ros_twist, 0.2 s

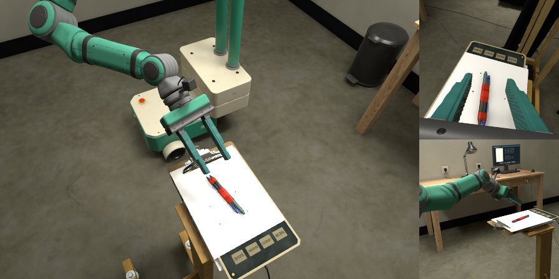R 65 799 133, -15 81 -56, 98 18 0, 57. Camera 259 1145 763, -27 -53 -80, -89 46 0

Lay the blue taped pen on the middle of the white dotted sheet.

twist: {linear: {x: 0.003, y: -0.024, z: 0.037}, angular: {x: 0.00, y: 0.00, z: 0.00}}
gripper: {position: 0.057}
